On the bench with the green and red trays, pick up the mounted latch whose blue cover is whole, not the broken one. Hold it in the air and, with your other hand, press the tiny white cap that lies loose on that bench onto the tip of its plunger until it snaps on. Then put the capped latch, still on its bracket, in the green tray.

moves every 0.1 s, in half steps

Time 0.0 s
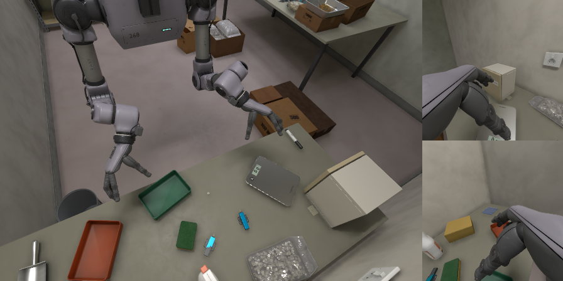C555 R446660313546573450430496429096t515488623i526605624m505606625r484606622l460602603e392665410 L557647359523578442403525495096t515512623i526395624m505394625r484394622l460398603e501663451

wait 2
Rr501490501l500498501
Rr504458494l505476507
Rr505437467l511447495
Rr504448447l512439467
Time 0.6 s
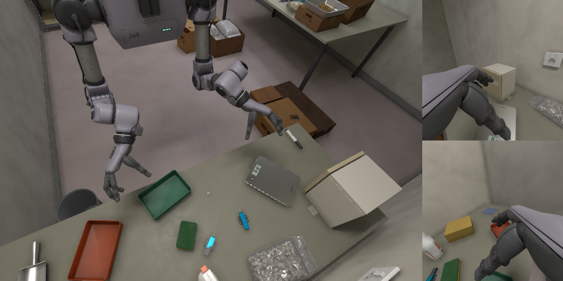C555 R446660313546573450430496429096t515488623i526605624m505606625r488563614l466576610e392665410 L557647359523578442403525495096t515512623i526395624m505394625r484394622l460398603e501663451

Rr501477457l507461453
Rr500496478l502489465
Rr500499493l499502485
Rr500500495l500501494
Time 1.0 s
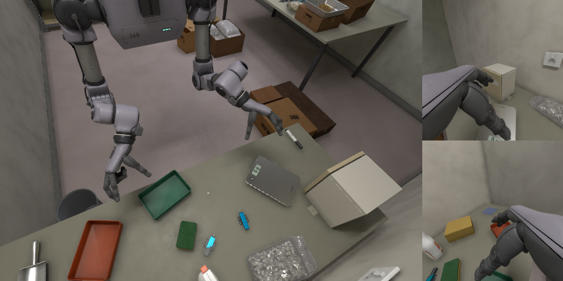C555 R446660313546573450430496429096t515488623i526605624m505606625r489539570l473538563e392665410 L557647359523578442403525495096t515512623i526395624m505394625r484394622l460398603e501663451

Lm500502500
Rr500501498 Lm500519499r501511501l500502501
Lm500544485r504542494l505524507
Lm500555462r505563467l511553495
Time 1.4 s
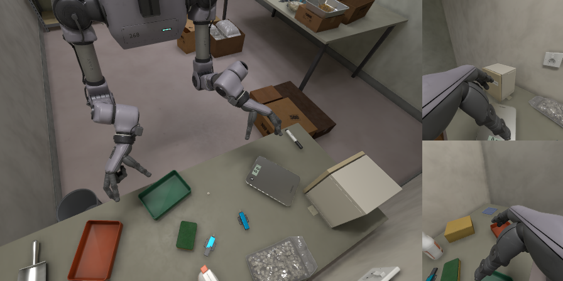C555 R446660313546573450430496429096t515488623i526605624m505606625r489540566l473538560e392665410 L557647359523578442403525495092t515512623i526395624m505415623r485409622l462404606e501663451

Li500501500m500542456r504551447l512561467
Lm500518468r501523457l507539453
Lr500504478l502511465
Li500499500m500501494r500501493l499498485
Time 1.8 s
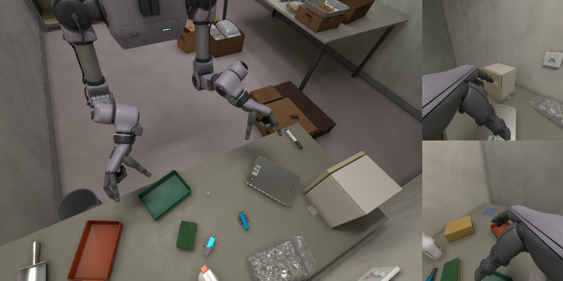C555 R446660313546573450430496429096t515488623i526605624m505606625r489540566l473538560e392665410 L557647359523578442403525495071t515512623i526396625m505456579r489460571l473463566e501663451

Li500501501m500500496r500500495l500499494
R495498493497500502500t500503501i500497501m500496500 L506496498498498497500t500497501i499508501
R488496484492502503500t500507501i499493501m500493500 L515490497494496492500t500493501i499512501m500500498
R478492472485504506500t500510501i499490501m500490500 L524478493488492486500t500490501i499512500
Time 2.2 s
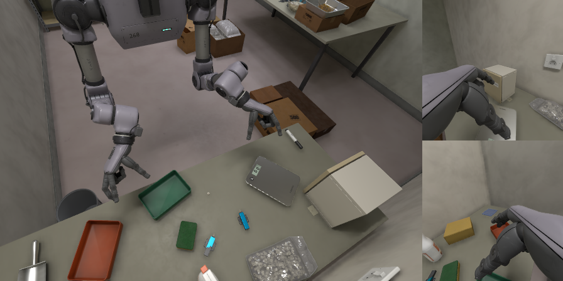C555 R445660311545572447429493429096t515491624i526602625m505603625r489540566l473538560e391665409 L558646358526576441404527493065t515509624i525403626m505456575r489460567l473462560e501663451

R467488460477504509500t500511501i499490500m500489500 L533468491482488481500t500489501i499511496
R461484452472504512500t500510500i499490500m500489500 L539462489481488477500t500490498i499510491
R460480450468504513500t500511500i499490500m500489500 L539456489479488473500t500489493i499510487
R464478452468502513500t500511500i499489500m500489500 L536452489478490472500t500489488i499509488
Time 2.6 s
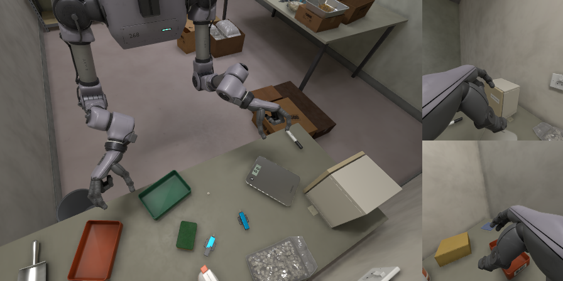C555 R437656301538564433429474435069t515504625i524588626m505589625r489540566l473538560e385664407 L567637356542562434410540481043t515495623i524418617m505456574r489460567l473462560e502663450

R464476457469500515500t500511500i499490500m500489500 L532450490478492469500t500490486i499509493
R466474458470498516500t500511500i499490500m500489500 L526450489478494469500t500490490i499510497
R469474460468496518500t500510500i499490500m500489500 L521448488480498468500t500490495i499510499
R473474465468494518500t500509500i499495500m500495500 L515448487480500468500t500489498i499506499
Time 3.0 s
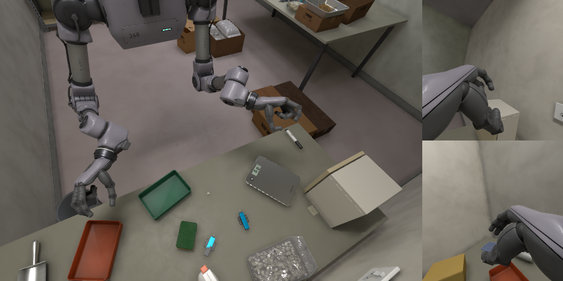C555 R430650291533551421435451442043t515517625i523576626m505575625r489540566l473538560e377661403 L573626353556540428422555470023t515482609i523431610m505456574r489460567l473462560e502662449

R476474470471490518500t500502500i500495500m500495500 L510450486481502467500t500494500i499505500
R479474471474488518500t500503500 L500450483483506466500
R482476471474488518500t500503499i500496499m500497499r500500499 L493452480486510466500
R485480476475486520500t501511498i499494499m500495499r500500497l500500498 L489454478487512468500t500499500
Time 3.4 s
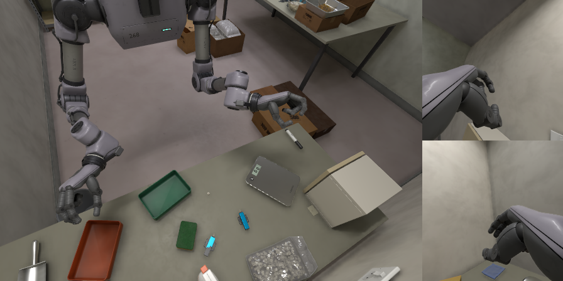C555 R425644284533539414447432449033t515522624i523571626m505570625r489540566l473538560e370658400 L574614349560516422436569466015t515476609i522435610m505456574r489460567l473462560e501662447

R489482481476484522500t499500500i500499500m500499500r500499500l500500499 L485458476490514468500
R490486483479484522500t500498500i500502500m500501500r500500501 L476466473492518469500t500498500
R493488483482482523500m500503501l500500501 L471472469495520469500t500501499
R495492486485482523500 L468480469499522471500t500498499i500503499m500500499r500500499l500500499
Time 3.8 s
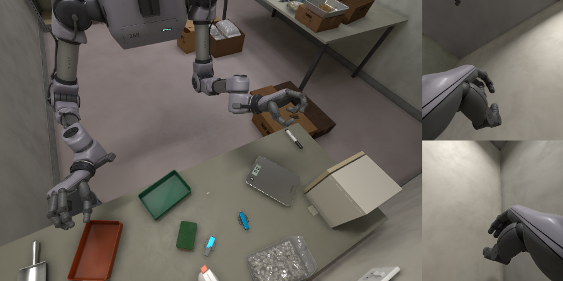C555 R424641280538531413466417455031t515523624i523570625m505570625r489540566l473537559e362655398 L569605343551498414450580468013t516474609i522436610m505456574r489460567l473462560e501661445

R494494487485482523500 L464484467502524472500i500500499m500501500
R495500489489480525500 L461492466506526474500i500501499m500501500
R496504491490478527500 L459502463510528476500i500498500m500500501
R493508493492480527500 L457510464511528477500i500499501l500500501e499496491
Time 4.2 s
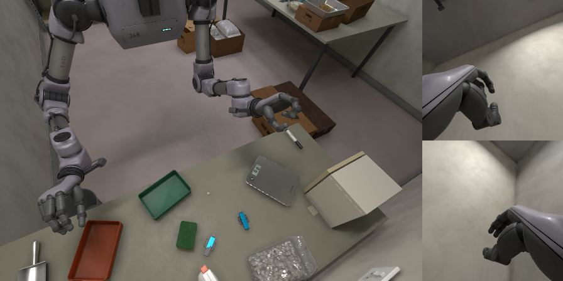C555 R423640278544531416486410459033t515523624i523571625m505571626r489540566l473538559e356650395 L561603336536493407460589478011t516472608i522437609m505457574r489460566l473462559e502661444

R493512493494480526500 L457518464515528480500e488496486
R488516494497480527500 L457526464519528482500t500500501
R488520494498480528500 L461532466521528485500
R485524496499480530500 L464538469524526488500
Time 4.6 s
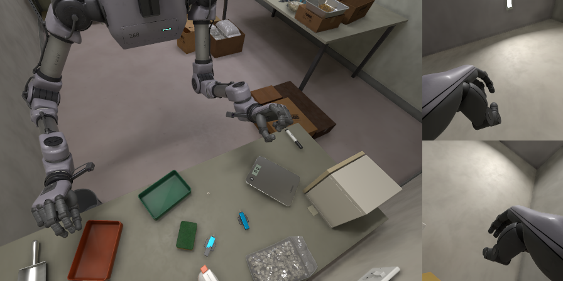C555 R421644277550538422513408463033t515523624i523571625m505571626r489540566l473538559e350645392 L551609328513503401472596499011t516472608i522435610m505457575r489460566l473462560e501660442

R480526497502482530500 L463544472527526490500
R476528497505484531500 L465550475529524492500
R473528497506484530500 L471554479530522494500
R470532496509484530500 L474556484531520495500
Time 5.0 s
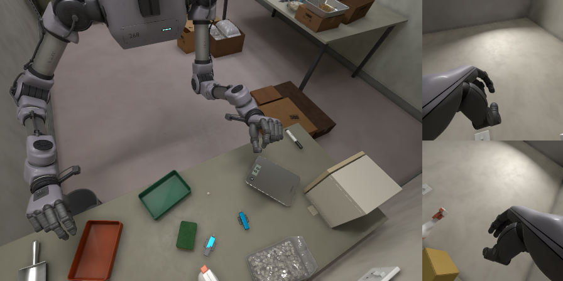C555 R417650277549551430538415464033t515523624i523571625m505571626r489540566l473538559e344639390 L543620322497523403480595523011t516472609i522435610m505457575r489460566l473462560e501659440

R465534495510486532500 L476560487534518496500
R459532497510488532500 L479562491533516499500
R456532500510490532500 L484560494534514500500
R450532499512492531500 L487560499536512502500
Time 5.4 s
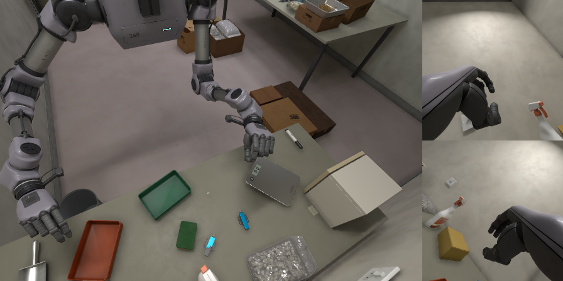C555 R408658277542567439560429463033t515523624i523571625m505571626r489540566l473538559e339633388 L538634320486546412486587548011t516472609i522435610m505457575r489460566l473462560e501659439

R447530498515494531500 L490562503536510502500
R444528498515494531500 L492562506537508503500
R439526497513496532500 L494562512538506502500
R433522499513498532500 L496560515540504504500
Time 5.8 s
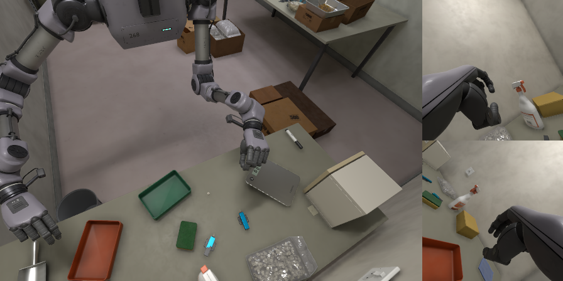C555 R395665276527581448576449459033t515523624i523571625m505571626r489540566l473538559e336627386 L536648322479567428488571570011t516472609i522435610m505457575r489460566l473462560e501658437

R430520501516500533500 L498560518538502505500
R432518501516502530500 L501554522535500505500
R436514499515502528500 L503548522534500503500
R447508501512502524500 L503538518528498505500
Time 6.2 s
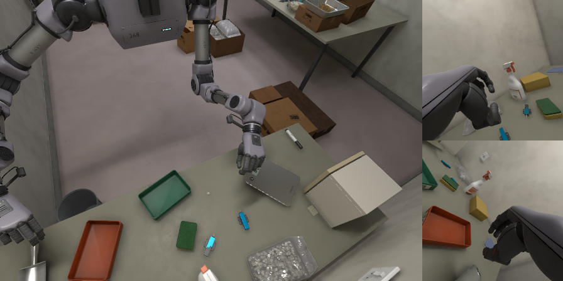C555 R380669277508590457584471454033t515523624i523571625m505571626r489540566l473538559e332621384 L536660327476582448486550586011t516472609i522435610m505457575r489460566l473462560e501657436

R460504502507502517500 L503528515522498504500
R477502502504502509500 L500514510
R491502501 L501506504504500499500
hold
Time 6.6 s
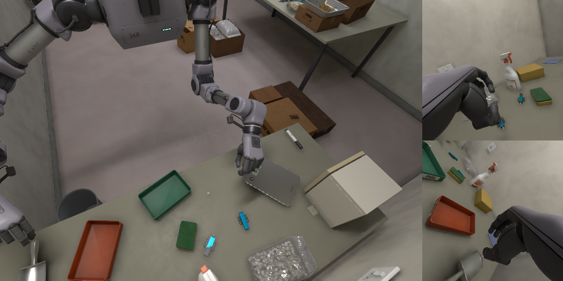C555 R374670277500592461586480452033t515523624i523571625m505571626r489540566l473538559e331619384 L536665330475587457485541590011t516472609i522435610m505457575r489460566l473462560e501657435

hold
hold
R500500500 B500500503
B500501511
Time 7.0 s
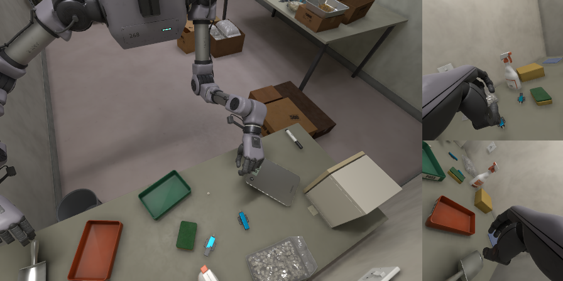C555 R374670277500592461586480453033t515523624i523571625m505571626r489540566l473538559e331619383 L536665330476587457484540590011t516472609i522435610m505457575r489460566l473462560e501657435

B500502522
B500503532
B500504543
B500505552
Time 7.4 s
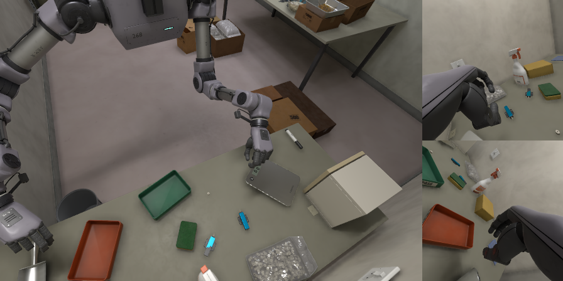C555 R391670272503592461590480460033t515523624i523571625m505571626r489540566l473538559e339619374 L548665339480587455477540588011t516472609i522435610m505457575r489460566l473462560e504657441

B501506561
B501507567
B501507573
B502507578
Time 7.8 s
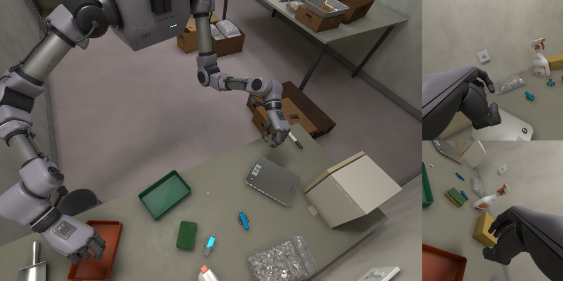C555 R431670267511592462596480478033t515523624i523571625m505571626r489540566l473538559e360619357 L571665363489587452460541582011t516472609i522435610m505457575r489460566l473462560e508657454

B502508581
B502508582
B502508582
B502507578
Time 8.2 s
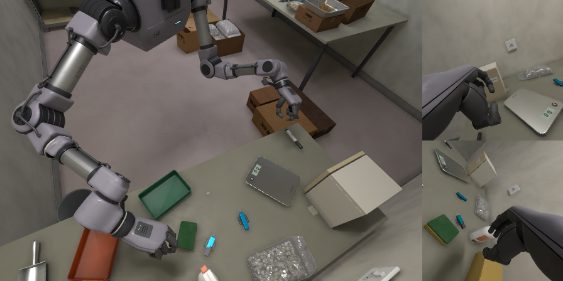C555 R480670271519592466598480502033t515523624i523571625m505571626r489540566l473538560e390619341 L594664398500587450442541570011t516472609i522435610m505457575r489460566l473462560e511657471

B502507576
B502506570
B502506563
B502505557
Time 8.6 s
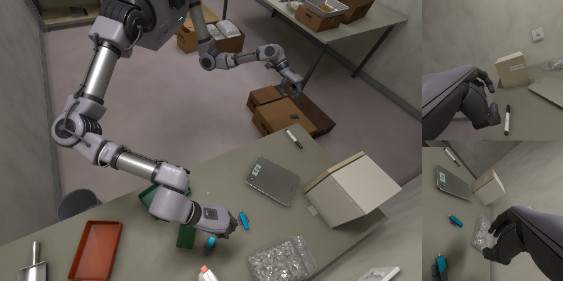C555 R522670284526592471595480523033t515523624i523571625m505571626r489540566l473538560e419619333 L606665432511587452428541556011t516472609i522435610m505457575r489460566l473462560e509657486

B502505547
B502504538
B501503529
B500501518
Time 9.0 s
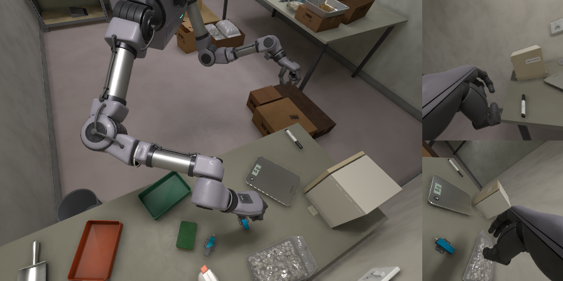C555 R544670295529592474592480534033t515523624i523571625m505571626r489540566l473538560e435619332 L610665452517587453422541547011t516472609i522435610m505457575r489460566l473462560e507657494

hold
hold
hold
hold
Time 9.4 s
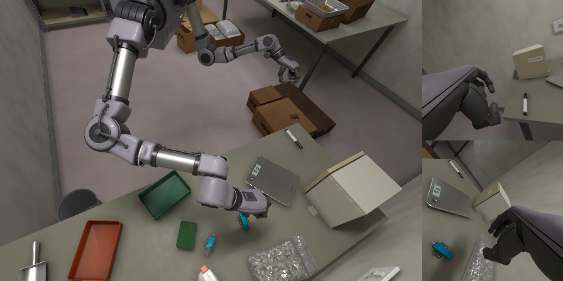C555 R546669296530592475592480535033t515523624i523571625m505571626r489540566l473538560e437619332 L610665453517587453421540546011t516472609i522435610m505457575r489460566l473462560e507657495

hold
hold
hold
R500508500e500508500 L500508500e500508500
R500522500e500522500 L500522500e500522500
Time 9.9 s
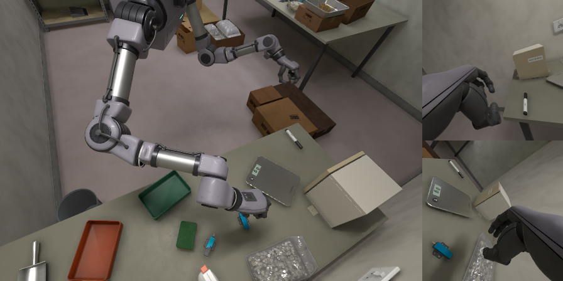C555 R546671296530592475592480535033t515523624i523571625m505571626r489540566l473538560e437619332 L610666453517587454421540546011t516472609i522435610m505457575r489460566l473462560e507658495

R500536500e500536500 L500536500e500536500
R500546500e501546502 L500546500e498542501
R500552500e503552505 L500552500e497544502
R500548500e502548503 L500550500e497544502
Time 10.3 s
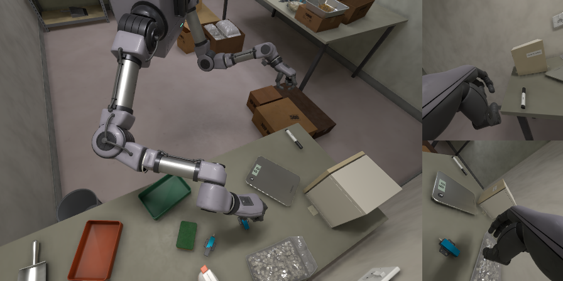C555 R546681296530592475592480535033t515523624i523571625m505571626r489540566l473538560e437629332 L610676453517587454421540546011t516472609i522435610m505457575r489460566l473462560e506666495

R500542500e500542500 L500542500e500542500
R500538500e499540498 L500538500e500542500
R500542500e500544500 L500542500e500542500
R500542500e500544500 L500544500e500542500
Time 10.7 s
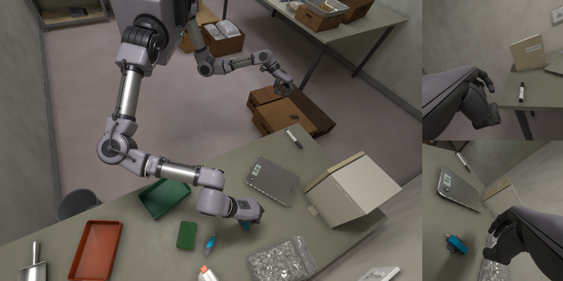C555 R546690296530592475592480535033t515523624i523571625m505571626r489540566l473538560e437638332 L610685453517587454421540546011t516472609i522435610m505457575r489460566l473462560e506675495

R500540500e500542500 L500542500e500542500
R500542500e500542500 L500542500e500542500
R500540500e500540500 L500538500e500542500
R500540500e500542500 L500540500e500542500
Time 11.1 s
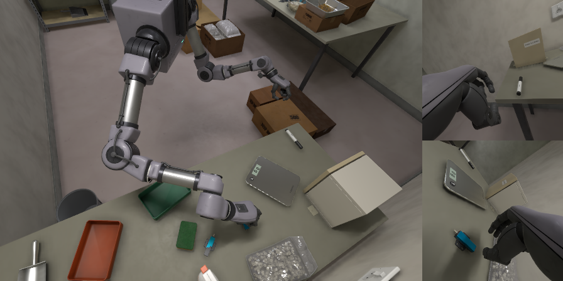C555 R546699296530592475592480535033t515523624i523571625m505571626r489540566l473538560e437647332 L610694453517587454421540546011t516472609i522435610m505457575r489460566l473462560e506684495

R500534500e498536497 L500534500e502542499
R500524500e497526495 L500524500e503534498
hold
hold
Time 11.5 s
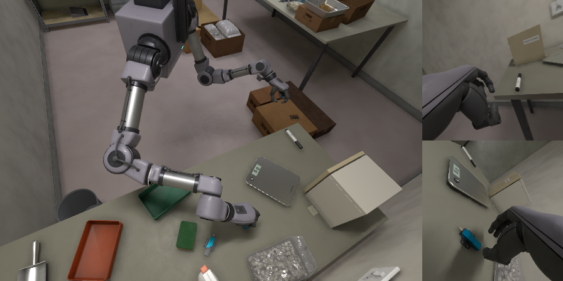C555 R546703296530592475592480535033t515523624i523571625m505571626r489540566l473538560e437652332 L610698453517587454421540546011t516472609i522435610m505457575r489460566l473462560e507691495

hold
hold
hold
R502504499505500504500
R505506497509500509500
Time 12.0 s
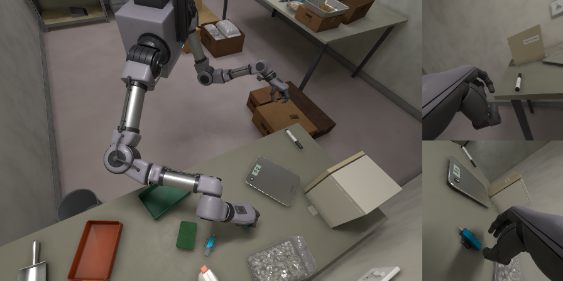C555 R546703296529593476592481535033t515523624i523571625m505571626r489540566l473538560e438653332 L610698453517587454421540546011t516472609i522435610m505457575r489460566l473462560e507690495

R509510496515500514500
R508512494520500518500
R510516493524500520500
R511518492525500521500
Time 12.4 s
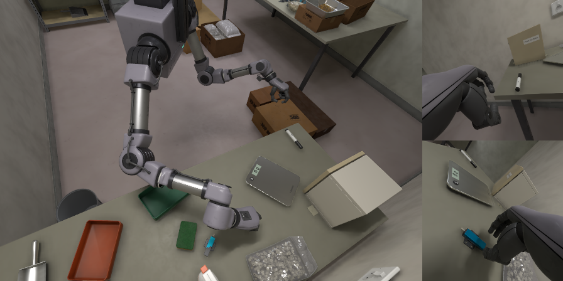C555 R547706295517598489594487532033t515523624i523571625m505571626r489540566l473538560e449659335 L610698454517587454421540546011t516472609i522435610m505457575r489460566l473462560e507690495

R513518494525500524500
R513518494525500524500
R511516495522500521500
R508516497520500518500
